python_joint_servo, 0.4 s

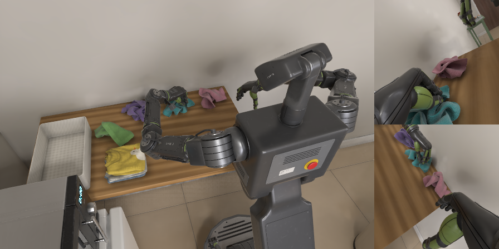R joints 73 46 -75 127 53 -77 54, 433 -98 1009, 0 -1 -100, 90 43 -1, 84, tips 15 -3 125, 21 96 126, 4 97 125, -13 97 121, -28 96 107. L joints 51 34 -43 63 107 -57 -66, 613 159 940, 19 -41 -89, -39 80 -45, 0, tips 14 -37 126, 20 -52 126, 4 -51 126, -12 -47 122, -28 -49 109. Torso joints 467. Base. Camera -444 442 1863, 68 -19 -71, -29 -95 -3
right.servo_j([1.275, 0.806, -1.302, 2.215, 0.920, -1.349, 0.943])
right.gripper.move(0.084)
right.move_thumb(0.015, -0.003, 0.125)
right.move_index(0.021, 0.096, 0.126)
right.move_middle(0.004, 0.097, 0.125)
right.move_ring(-0.013, 0.097, 0.121)
right.move_little(-0.028, 0.096, 0.107)
left.servo_j([0.885, 0.597, -0.746, 1.105, 1.871, -0.987, -1.149])
left.gripper.move(0.000)
left.move_thumb(0.014, -0.037, 0.126)
left.move_index(0.020, -0.052, 0.126)
left.move_middle(0.004, -0.051, 0.126)
left.move_ring(-0.012, -0.047, 0.122)
left.move_little(-0.028, -0.049, 0.109)
torso.move(0.467)
base.move(0.000, 0.000, 0.000)

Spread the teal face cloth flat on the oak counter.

right.servo_j([1.273, 0.806, -1.303, 2.214, 0.918, -1.348, 0.943])
right.gripper.move(0.083)
right.move_index(0.022, 0.096, 0.126)
right.move_middle(0.004, 0.096, 0.125)
right.move_ring(-0.012, 0.097, 0.122)
right.move_little(-0.028, 0.098, 0.106)
left.servo_j([0.970, 0.682, -0.810, 1.272, 1.788, -0.959, -0.893])
left.move_thumb(0.017, -0.065, 0.115)
left.move_index(0.020, -0.039, 0.120)
left.move_middle(0.005, -0.044, 0.122)
left.move_ring(-0.012, -0.048, 0.122)
left.move_little(-0.027, -0.049, 0.109)
